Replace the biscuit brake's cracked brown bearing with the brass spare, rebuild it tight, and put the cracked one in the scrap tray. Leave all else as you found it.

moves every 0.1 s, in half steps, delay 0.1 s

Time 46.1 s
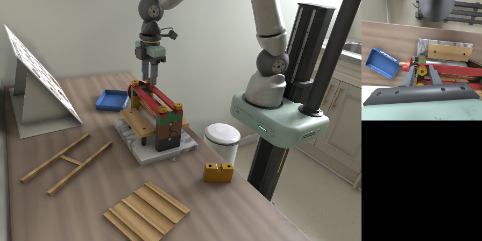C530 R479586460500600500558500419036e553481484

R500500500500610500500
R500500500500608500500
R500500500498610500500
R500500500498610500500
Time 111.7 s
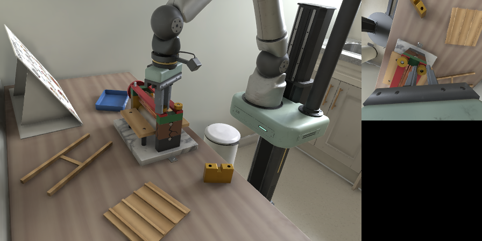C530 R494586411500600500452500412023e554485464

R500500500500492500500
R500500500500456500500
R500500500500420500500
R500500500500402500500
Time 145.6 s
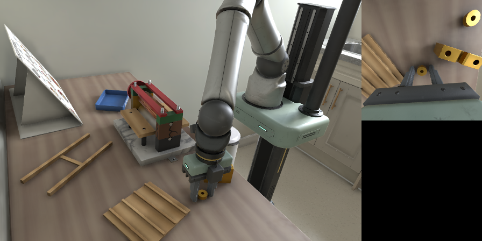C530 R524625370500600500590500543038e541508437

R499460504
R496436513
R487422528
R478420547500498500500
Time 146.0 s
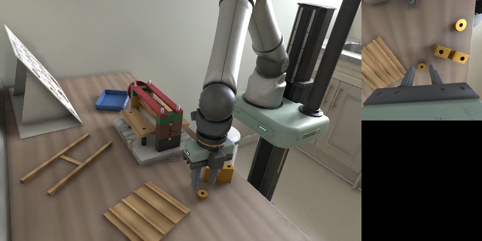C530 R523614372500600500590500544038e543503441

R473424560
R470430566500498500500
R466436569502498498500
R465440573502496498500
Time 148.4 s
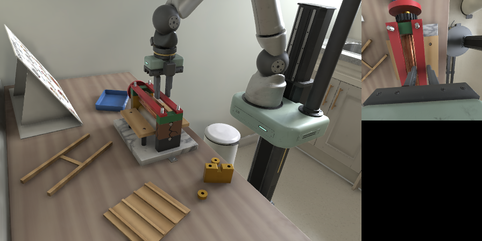C530 R492589439500600500586500551021e554481483

hold
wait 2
R500486500
R500472500
R500458500
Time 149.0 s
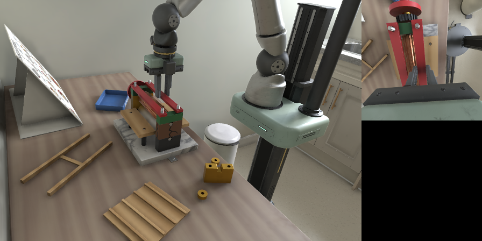C530 R492587439500600500586500551021e554481483

R499450504
R492454519
R483464540
R474474566
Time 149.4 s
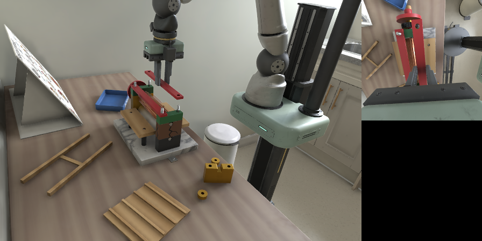C530 R491578442500600500586500551021e559479485

R467476585
R463482591
R464490593
R464502593
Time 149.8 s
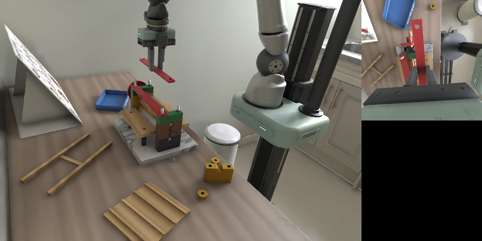C530 R483574460500600500586500551021e561478489

R462512594
R463524591
R467536587e468514534
R470550578
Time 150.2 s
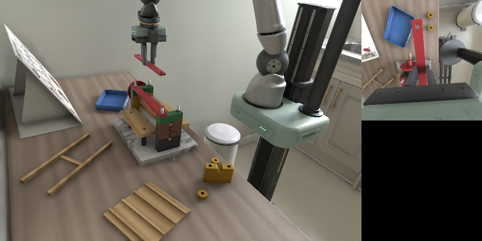C530 R475578481500600500586500551021e557479494

R473564570
R479578555
R483588542
R487594528
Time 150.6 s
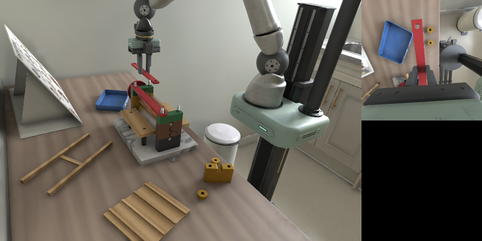C530 R470593495500600500586500551021e547485501

R494596517
R497594506
R498588502
R500570500
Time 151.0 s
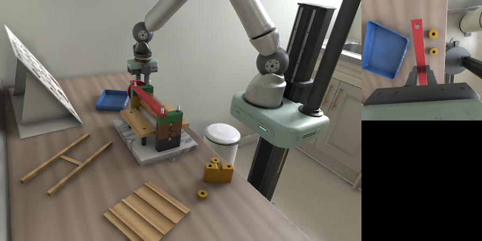C530 R468615498500600500586500551021e535493505

R502548500
R502528500
R500514500
R500506500
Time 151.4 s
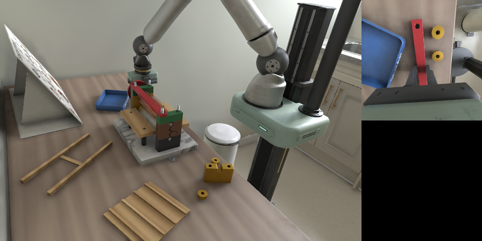C530 R468625498500600500586500551021e528498505

hold
hold
R500500500500500500517
hold
hold
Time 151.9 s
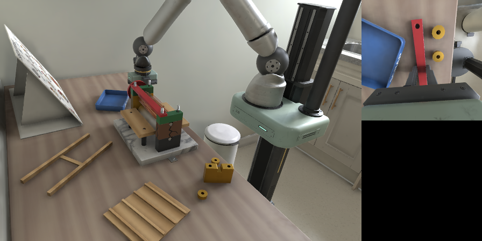C530 R468625498500600500586500551035e528499505

hold
R500492500
R500478500
R502454500
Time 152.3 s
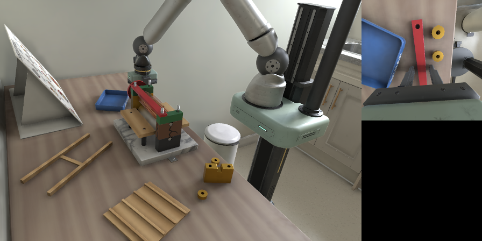C530 R468624498500600500586500551038e528498505

R502426498
R501406494
R502400486
R505400473
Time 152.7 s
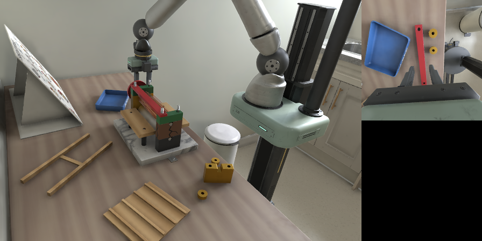C530 R469607497500600500586500551038e537491504

R507402461
R509412444
R513424430
R516438417
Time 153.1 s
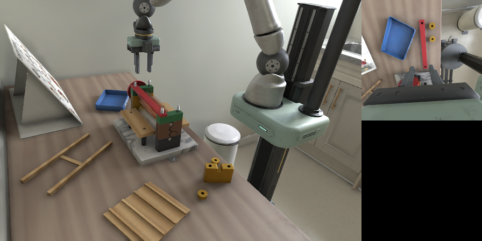C530 R470586487500600500586500551038e548484500

R517454409
R518468403
R519480397
R519490395
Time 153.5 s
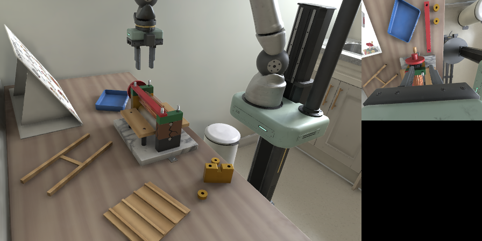C530 R474577466500600500586500551038e553481493

R519502395
R519512397
R520518401
R516524417
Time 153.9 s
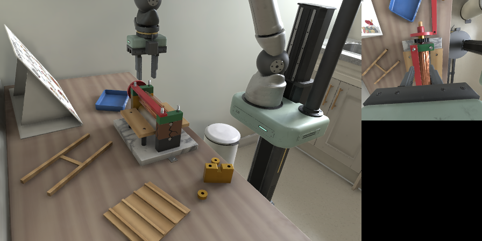C530 R479578443500600500586500551038e551482486

R510528440
R506532467
R502538488
R500536498
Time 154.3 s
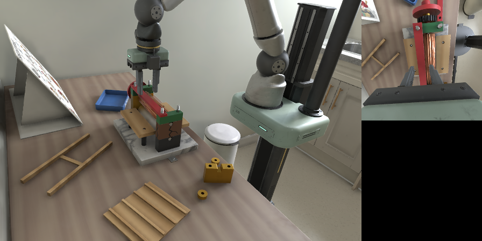C530 R481584432500600500586500551038e546485481

R500526502
R500514502
hold
hold
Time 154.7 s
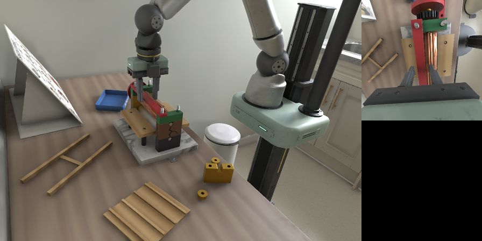C530 R481589432500600500586500551038e544486480

R500500500500500500462
hold
hold
hold
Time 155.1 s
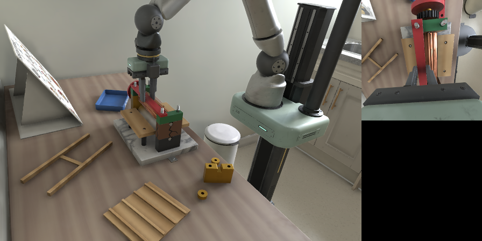C530 R481589432500600500586500551021e544486480

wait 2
R500484500
R500468500
R500452500
R500446498
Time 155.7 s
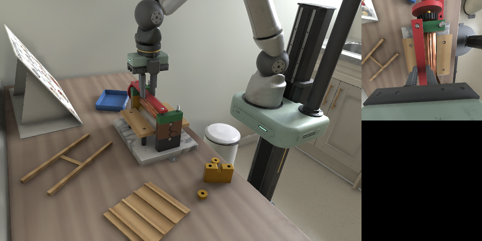C530 R481585432500600500586500551021e545485480

R508456487500506500500
R518470469500514500500
R533482445500526500500
R545488426500536500500
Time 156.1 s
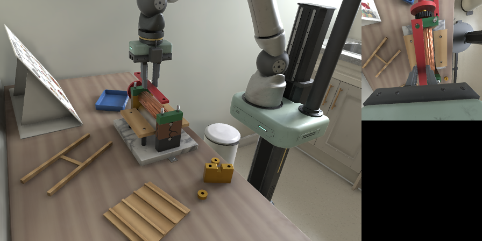C530 R484576427500600500590500544021e549483480

R551494413500540500500
R553500411500542500500
R555506410500544500500
R555510410500544500500
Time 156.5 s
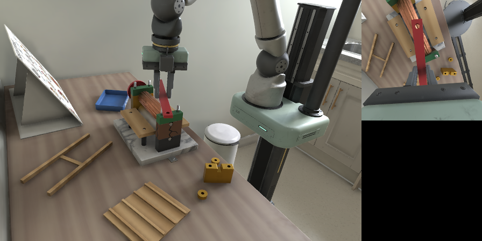C530 R495576408500600500599500514021e552484472

R553514411500542500500
R553518411498542500500
R555526410498542500500
R554532414500542500500
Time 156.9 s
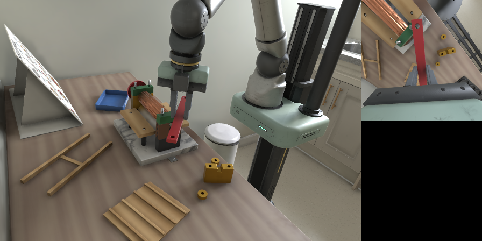C530 R507580388500600500598500481021e552487461

R550538417500542500500
R548546419498540500500
R547556423498536500500
R543564430500534500500
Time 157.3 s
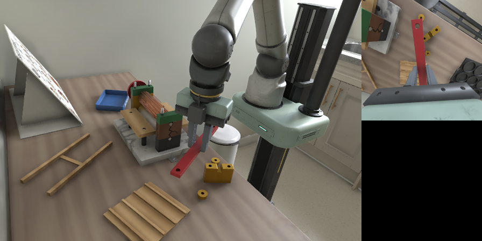C530 R518589370500600500588500452021e553493447

R537574439500530500500
R530582450498526500500
R523590461498518500500
R517592472500512500500
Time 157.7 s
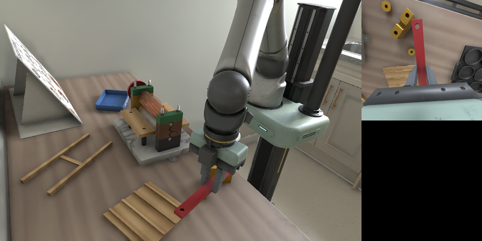C530 R526607357500600500575500434021e553503433

R510582485500508500500
R505562493
R500538500
R500520500
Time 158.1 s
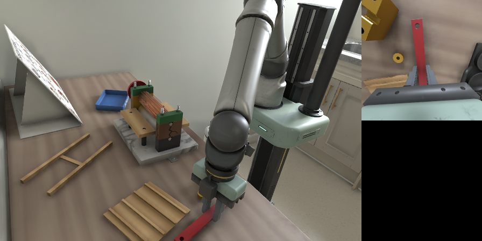C530 R528624354500600500572501430021e552512425

hold
hold
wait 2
R500502500500500500517
hold
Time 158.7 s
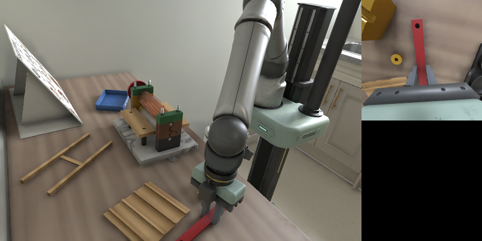C530 R528625354500600500572500431021e551514424

hold
hold
R500492502
R500478502
R500460500
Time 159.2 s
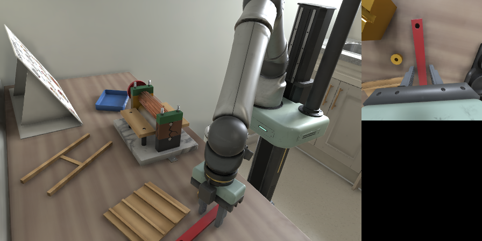C530 R528625354500600500572500431038e551513424

R500444498
R497442506500498500500
R492452517500490500500
R483456537500478498500
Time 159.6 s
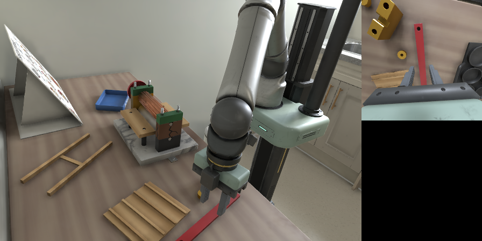C530 R528614355499600500573500431038e553508428

R471450558500464500500
R463446575500454500540
R462446581502448500540
R460446584502446500540e484458579
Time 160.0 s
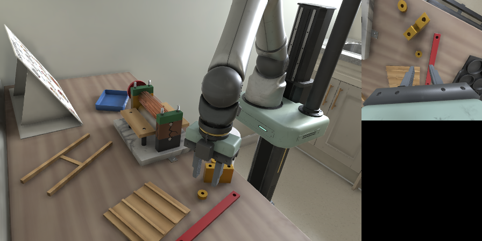C530 R522603366500600499588500452040e551499439

R461448586500446500523e488460578
R457450586500446500500
R459450586502446500500
R459452586502446500500
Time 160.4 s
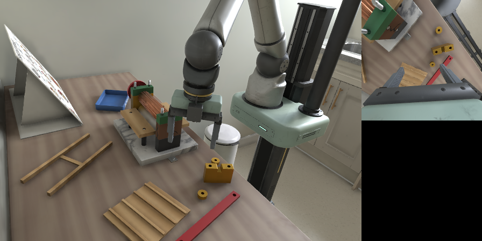C530 R513592385499600499600501491094e549490457

R459454588500444500500
R460458584500446500500
R464466577502450500500
R469480560502462500500
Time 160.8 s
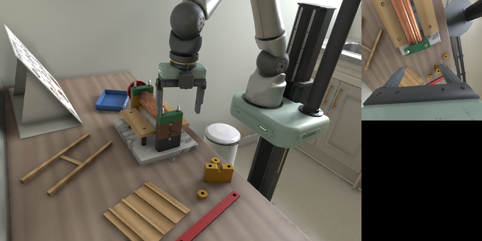C530 R504581405499600499595501532094e552484471

R481498539500476500500
R492522519500488500500
R497546506
R498558500
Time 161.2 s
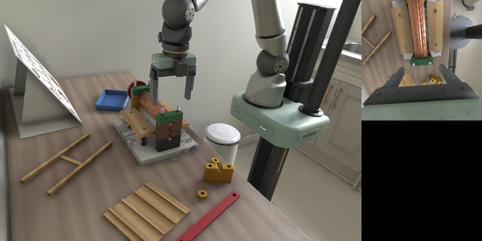C530 R499581414500600500586501551094e552482476

R500554498500500500500
R502542500
R500528500
R498514500
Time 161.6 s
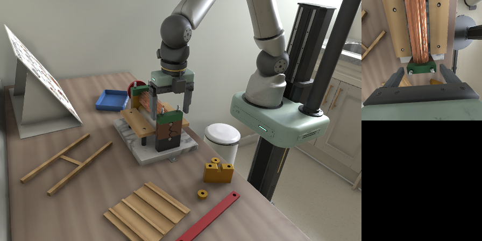C530 R499592414500600500586500551094e548485474

hold
R500500500500500500460
R500500500500500500460
R500500500500500500460
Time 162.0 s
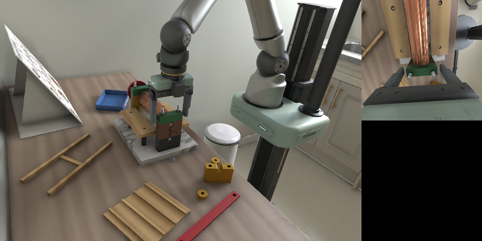C530 R499594414500600500586500551086e547486473

R500500500500500500490
R500500500500500500490
R500500500500500500490
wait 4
R500486500
R500472500
R500456500
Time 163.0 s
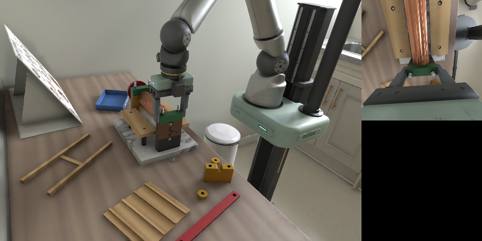C530 R499593414500600500586500551075e547485474

R500444500
R500438500
R500442498
R492460487
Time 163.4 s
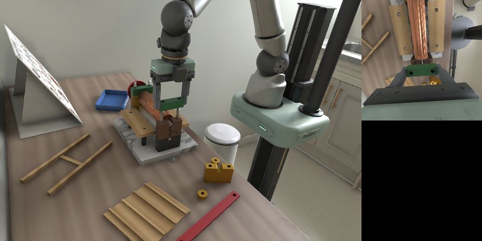C530 R499582414500600500586500551075e552483476

R482478472
R470504451
R459526435
R455550431
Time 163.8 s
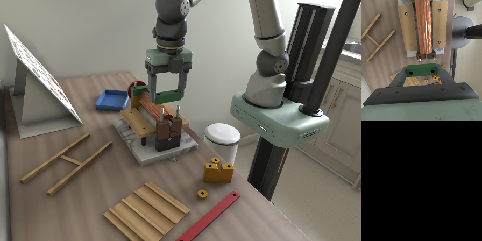C530 R495577408500600500586500551075e549485473

R460564437
R465576446
R470584455
R478592467
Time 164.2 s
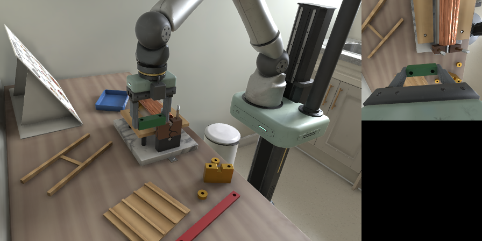C530 R486590394500600500586500551075e535497462

R485594474
R490594483
R493588493
R498570498
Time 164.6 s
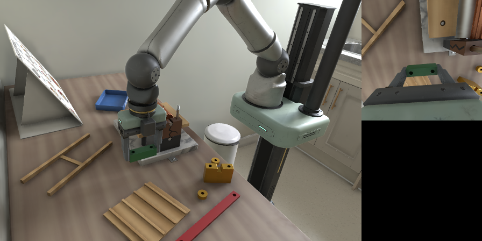C530 R483611388500600500586500551075e527508453

R500548500
R500528500
R500516500
hold
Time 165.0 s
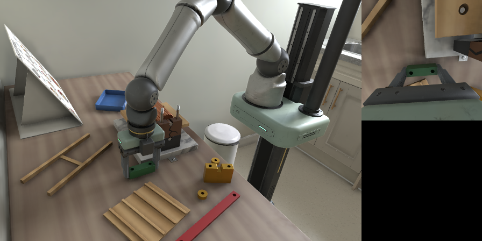C530 R482623388500600500586500551075e524514450

hold
hold
R500500500500500500519
hold
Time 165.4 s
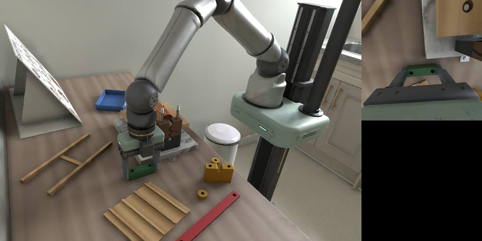C530 R482624388500600500586500551075e524515450

hold
hold
R500498502
R500486500
R500468500
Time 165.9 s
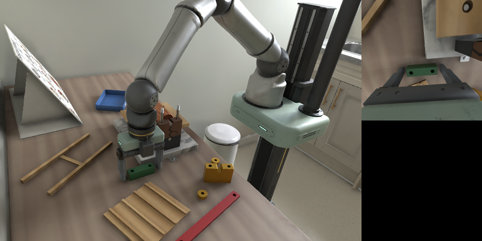C530 R482624388500600500586500551094e524514450

R500440500
R500418500
R500402502
R501396506
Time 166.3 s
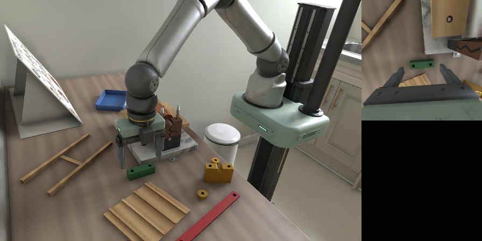C530 R482612388500600500586500551094e527509453

R498394518
R496398531
R494408549
R493422568
